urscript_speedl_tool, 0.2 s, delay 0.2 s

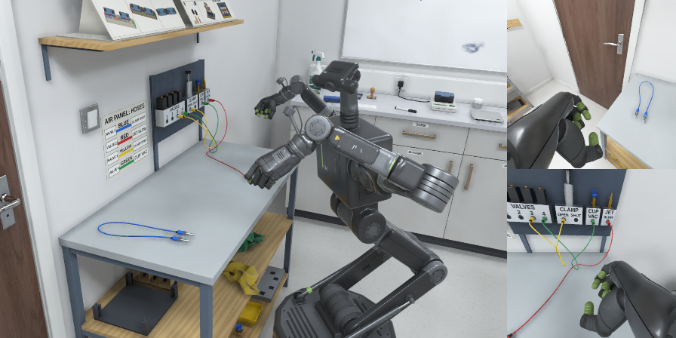R 61 586 1954, -35 87 -36, -72 0 69, 14, tips 17 27 107, 17 67 108, 6 44 74, -10 40 66, -22 39 60. L 35 509 1099, -29 88 38, 80 0 60, 13, tips 17 -27 106, 17 -67 107, 6 -44 74, -10 -40 66, -22 -39 59. Base. Camera 792, 2 39 92, 100 -4 0

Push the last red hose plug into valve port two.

speedl(in_tool([0.118, -0.050, 0.200, 0.59, 0.00, -0.94]), a=5) # right
rq_move(218) # right
set_thumb([0.000, 0.000, 0.000]) # right
set_index([0.000, 0.000, 0.000]) # right
set_middle([0.000, 0.000, 0.000]) # right
set_ring([0.000, 0.000, 0.000]) # right
set_little([0.000, 0.000, 0.000]) # right
speedl(in_tool([0.000, 0.003, -0.002, 0.00, 0.00, 0.00]), a=5) # left
rq_move(220) # left
set_thumb([0.000, 0.000, 0.000]) # left
set_index([0.000, 0.000, 0.000]) # left
set_middle([0.000, 0.000, 0.000]) # left
set_ring([0.000, 0.000, 0.000]) # left
set_little([0.000, 0.000, 0.000]) # left
set_base([0.000, 0.000, 0.00])
